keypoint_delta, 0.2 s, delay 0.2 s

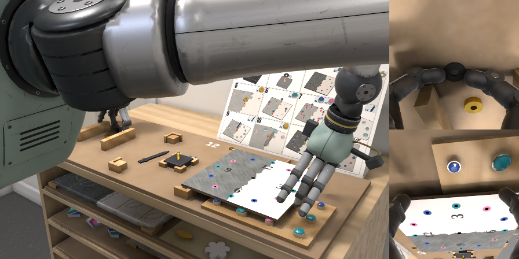R 233 404 707, -21 96 16, -61 0 -79, 105, tips 0 -63 145, 23 101 131, 0 60 146, -23 102 130. L -239 452 1151, 0 100 0, 57 0 -82, 19, tips 0 20 129, 23 -102 129, 0 -17 131, -23 -102 129. Base. Camera 465, 0 36 93, 100 1 0

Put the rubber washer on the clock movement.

R500500500502500504497500497t500500500i500503498m500500500r500501499 L500496500491499513508499488t500497498i500507506m500506497r500507506 B500500500
